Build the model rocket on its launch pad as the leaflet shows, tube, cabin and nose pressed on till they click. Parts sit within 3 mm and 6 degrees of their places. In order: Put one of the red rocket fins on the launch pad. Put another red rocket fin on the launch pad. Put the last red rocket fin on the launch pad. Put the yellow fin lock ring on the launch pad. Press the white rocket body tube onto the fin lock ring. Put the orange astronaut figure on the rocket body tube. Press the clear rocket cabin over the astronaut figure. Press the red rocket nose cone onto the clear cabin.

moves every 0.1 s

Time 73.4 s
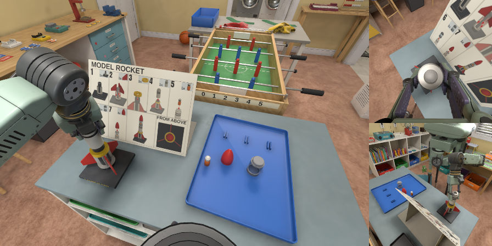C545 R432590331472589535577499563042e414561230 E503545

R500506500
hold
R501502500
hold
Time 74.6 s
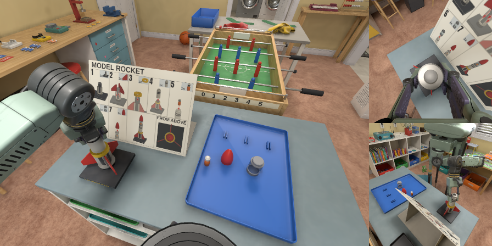C545 R432595331471589536577500563042e413564230 E503545

hold
hold
R501512501
R501513501
R501513501
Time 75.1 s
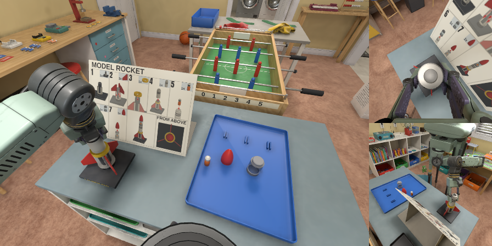C545 R432595331471589536577500564042e413564230 E503545

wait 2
R501510500
R502507500
R502503500
R502499500
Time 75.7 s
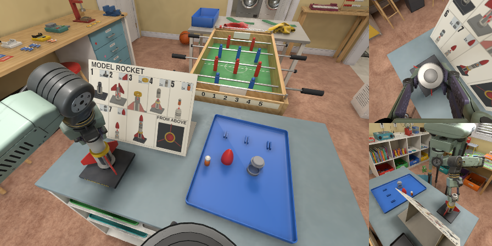C545 R432595331471589536577500564042e414564229 E503545

hold
R502498500
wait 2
R500500500500500500500
hold
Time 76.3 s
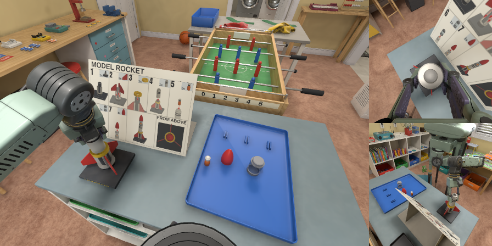C545 R432595331471589535577500564042e413564229 E503545

hold
hold
R500500500
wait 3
R500500500500500500517
hold
hold
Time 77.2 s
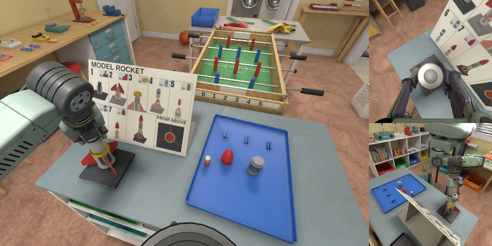C545 R432595330471589535577500564046e413564229 E503545

hold
hold
hold
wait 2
R505487495500501499508
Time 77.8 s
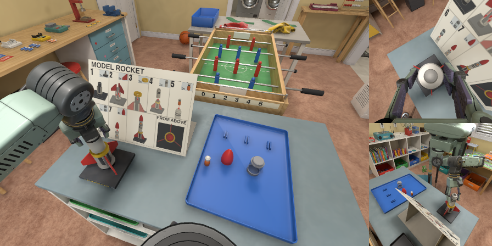C545 R432595330471589535577500564059e413564229 E503545

R509473490500502499500
R511465487500509500500
R512465487499517501482
R514472490499524500500
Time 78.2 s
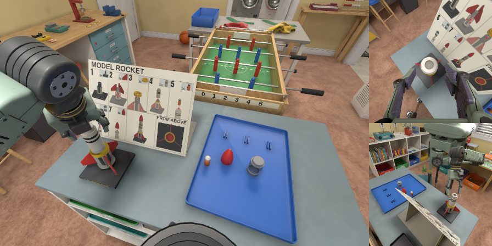C545 R437582326476589538585500553067e415560226 E503545

R517480492499527500500
R524492496500528500500
R531502501500528500500
R536510504500529500500
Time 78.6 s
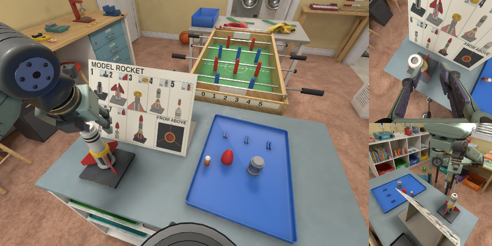C545 R445577324491589544598500520044e414566227 E503545

R538515505499529500500
R538518505499528500500
R537517505500527500500
R537517505500528500500
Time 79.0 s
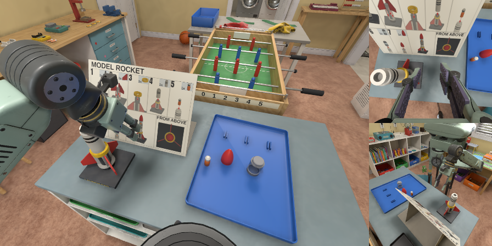C545 R461583326509590543598500478044e411575235 E503545

R536517505500528500500
R537518505500528500500
R537517504500528500500
R536516504499528500500
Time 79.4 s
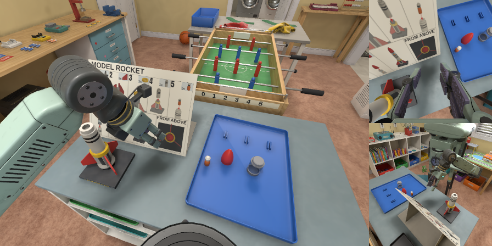C545 R477591327525590536580501441044e411582247 E503545

R537516504499528499500
R537517505500528499500
R537517505500528500500
R540519505500528500500
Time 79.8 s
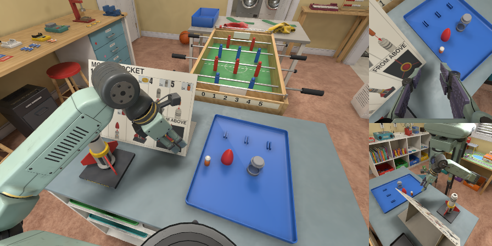C545 R494599330539590519544500410044e413588264 E503545

R541521504500527500500
R536521503500525500500
R526518503500521500500
R518517502500514499500
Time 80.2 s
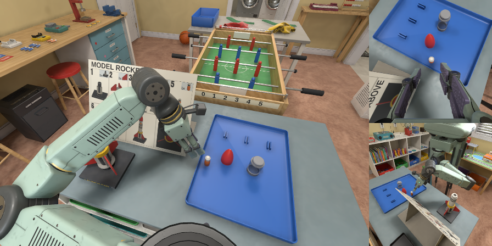C545 R509607331543590504509500400044e418592280 E503545

R514516501
R507509500501501500500
R502503500
R500500500500500500500
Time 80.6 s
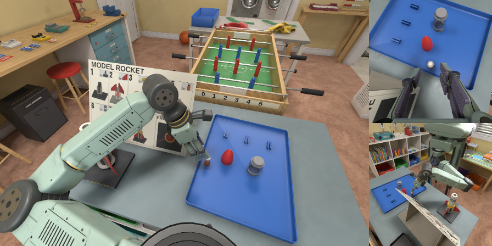C545 R513612331544590502503500400044e420595282 E503545

hold
hold
R505511500
R511522501500500500492
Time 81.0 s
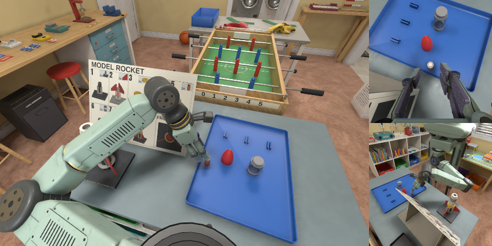C545 R515615331544590501503500400044e420596282 E503545

R513526501e506517504
R511522500
R510519500
R508515501
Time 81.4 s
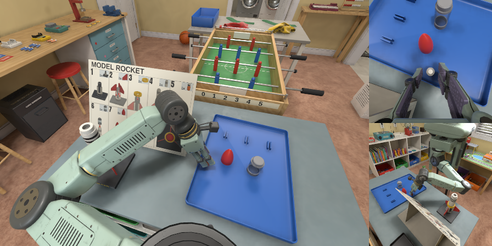C545 R519623332544590501503500400036e422602284 E503545

R504508500
R501503500
hold
R500500500500500500478
hold
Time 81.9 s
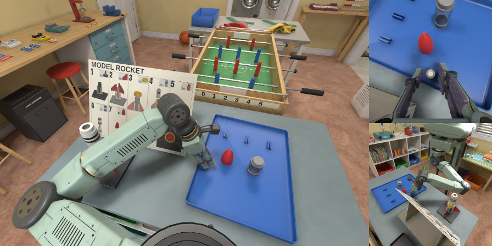C545 R520625332544590501503500400036e423603284 E503545

hold
hold
hold
hold
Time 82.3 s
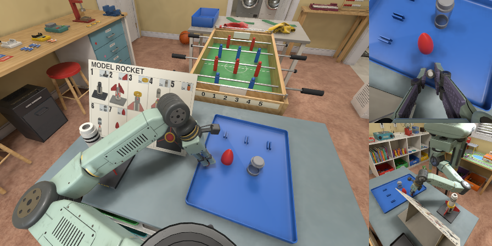C545 R520625332544590501503500400017e423603284 E503545

hold
hold
R500488500
R500477500500498500500
R500473500500492500500
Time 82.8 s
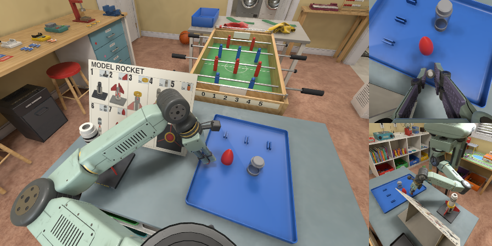C545 R520621332544590502504500400017e423600285 E503545

R500474500500485500500
R499474501500478500500
R498473501500474499500
R495475501500473499500
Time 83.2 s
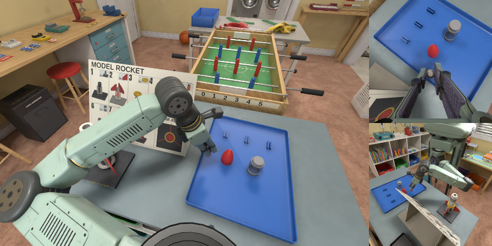C545 R519609332541590515534500406017e420590285 E503545

R490477500500473500500
R484479500500472500500
R478480500500472500500
R472482499500472500500
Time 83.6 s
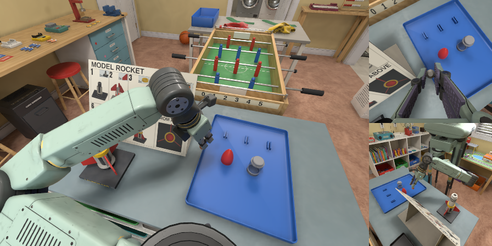C545 R514601332533590529565500424017e417579279 E503545

R469483498500472500500
R467484498500472500500
R468486498500472500500e496482478
R469487499500472500500e497482480
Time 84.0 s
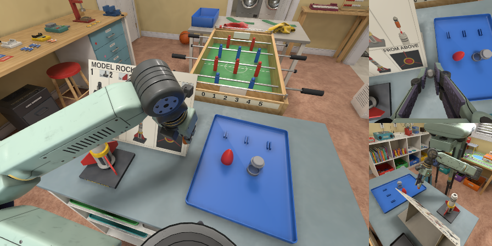C545 R501594331519590540590500457017e414571268 E503545

R469487499500473500500e499478479
R468487498500472500500e499476477
R468487498500472500500e501477480
R469487498500472500500
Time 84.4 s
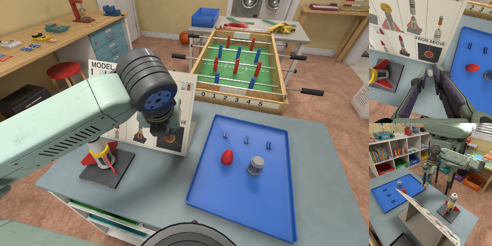C545 R488588331502590544600500496017e413562259 E503545

R469487498500472500500
R470487498500472500500
R468487497500472501500
R469487497500472501500
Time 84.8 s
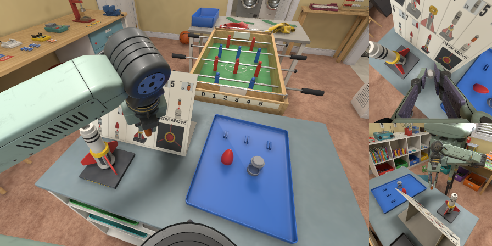C545 R473582329482590540591500542017e415552252 E503545

R469486497500472500500
R469486497500472500500
R469487498500472500500
R469487497500472501500e506485498
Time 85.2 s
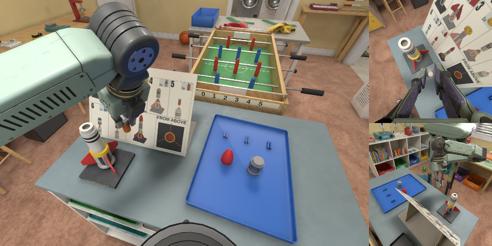C545 R459576328467590529566500575017e418542247 E503545

R470487497500473501500e503492503
R473489498500476500500e501497506
R478491498500480500500e499502508
R484493498500485501500e500502507
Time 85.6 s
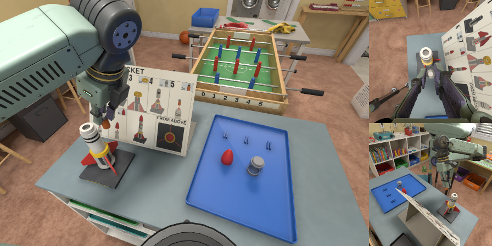C545 R448571327459590516536500593017e419541249 E503545

R489495499500490501500
R495497500500495501500
hold
hold
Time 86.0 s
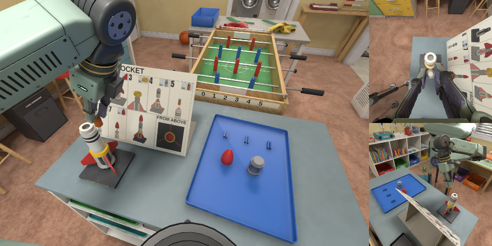C545 R445569327457590512527500596017e419540250 E503545

hold
hold
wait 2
R490502502500500499500
R480503505e499501490
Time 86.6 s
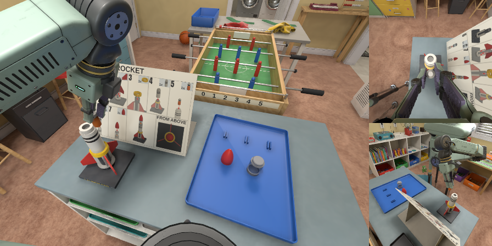C545 R442570328458590512527500596017e419541250 E503545

R474505507e499501489
R476505507
R481506505e498503493
R489506503e501498493
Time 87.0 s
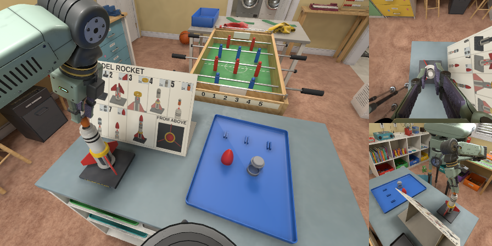C545 R433573330458590511527500596017e418542246 E503545

R495506501e501498495
R499505500
R500505500
R501505500
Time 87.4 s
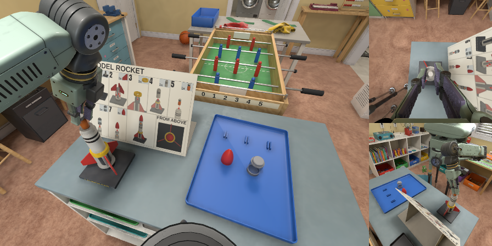C545 R433575330458590512527500596017e418542245 E503545

hold
R500501500
hold
hold
R500503500
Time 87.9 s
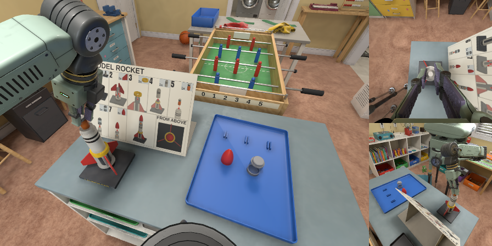C545 R433576330458590512527500596017e418542245 E503545

R500506500
R500506500
R500504500
hold
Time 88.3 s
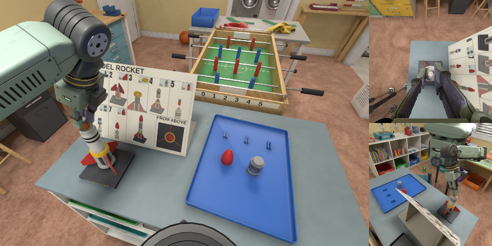C545 R433578330458590512527500596017e418543245 E503545

hold
R500501500500500500518
hold
hold
hold
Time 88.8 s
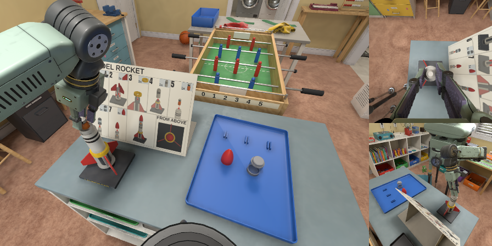C545 R433578330458590512527500596028e418543244 E503545

hold
hold
hold
hold
R506487499500501500508
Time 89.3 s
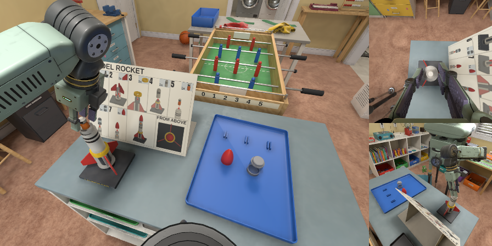C545 R433578330458590512527500596035e418543244 E503545

R513474497500504500533e502495505
R522468499500513500500e501498507
R527473503500522500500e501499505
R536488512500525500500e503494509
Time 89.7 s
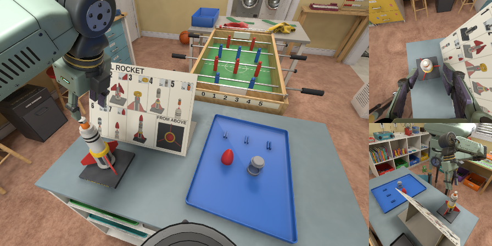C545 R441566330461590519544500590056e419541246 E503545

R543502519500525500500
R544512520500526500500e500501518
R541515516500527500500e498506515
R544517510500528500500
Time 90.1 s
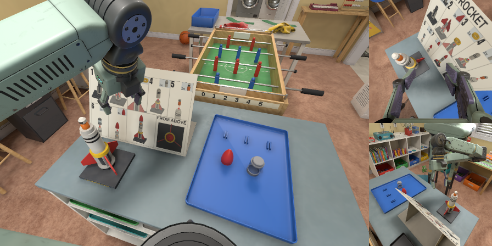C545 R461571338472590534578500563068e419541253 E503545

R550519507500528499500
R552520504500525499500
R553520502500523499500
R553520499500521500500
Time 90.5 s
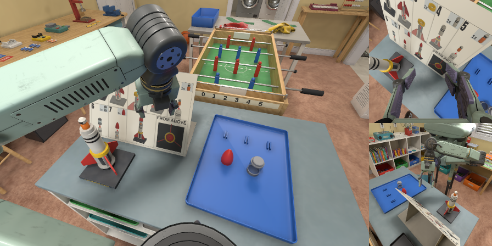C545 R483579340486590542595500531068e419545263 E503545

R553520497500520500500e505512536
R553520496500519499500e508513539
R552520496499519499500e511509538
R551519494500519500500e513504535
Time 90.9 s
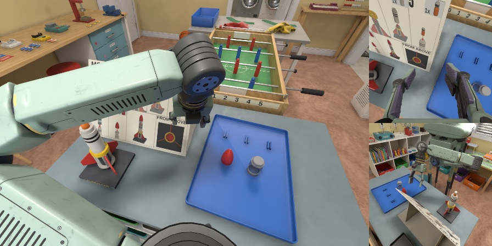C545 R506587338498590544600501503068e422548279 E503545

R551519492500520499500
R552520490500522499500
R550519489500523499500
R548518486500525500500
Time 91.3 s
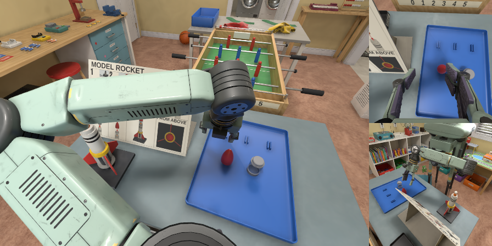C545 R528595333513590542596500471068e430550294 E503545

R546517483500528500500
R541516479500527499500
R537515476500525499500
R534517476500523500500
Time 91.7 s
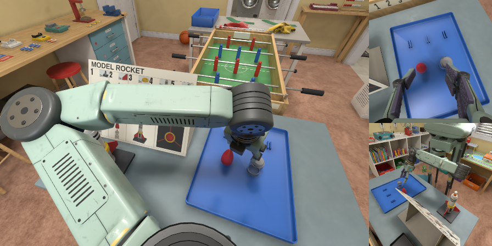C545 R545602324527590534577501437068e437555306 E503545

R532519479499521500500e517504519
R523519489499513499500
R514517497500506499500
R506511500
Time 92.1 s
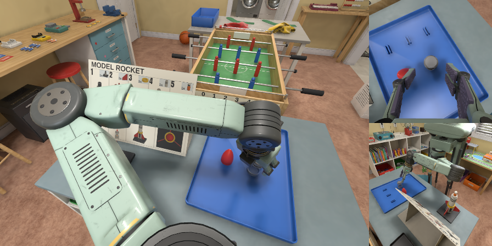C545 R554610320533590529566500424068e444556312 E503545

hold
hold
R500499501
hold
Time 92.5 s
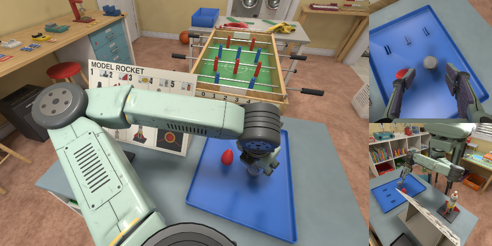C545 R554611320533590529566500425068e444557313 E503545

hold
hold
R503510503
R507520506
R509524508
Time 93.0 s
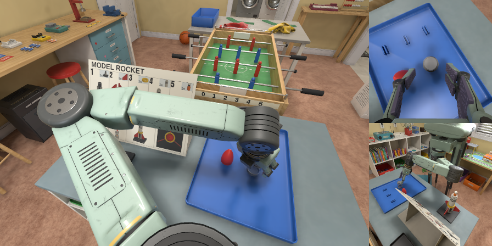C545 R556615321533590529566500425068e446558315 E503545

R509524508500500500492
R508522507
R507519506
R506515505
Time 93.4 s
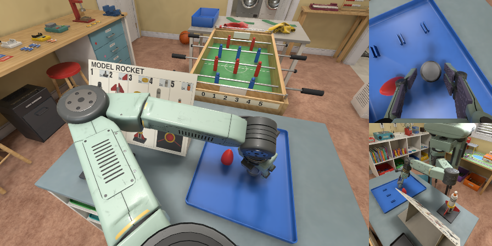C545 R559624324533590529566500425060e449562319 E503545

R505512504
R502507502
hold
R500500500
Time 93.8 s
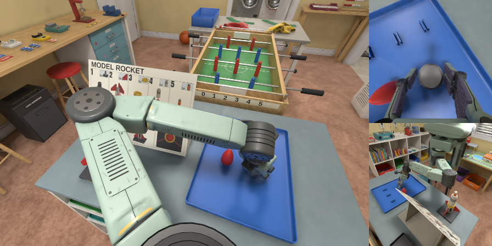C545 R560628325533590529566500425060e451564320 E503545

R500499500500500500470
hold
hold
hold
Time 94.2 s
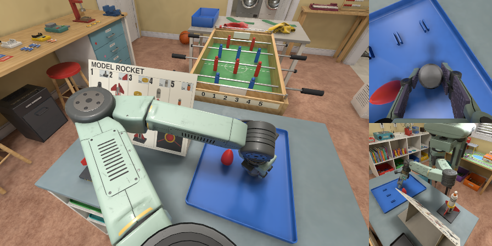C545 R560628325533590529566500425044e451564320 E503545

hold
hold
hold
hold
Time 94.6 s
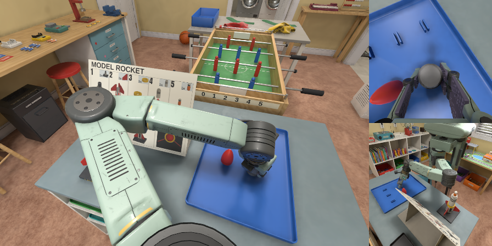C545 R560628325533590529566500425041e451564320 E503545

hold
hold
R500488500
R500476500
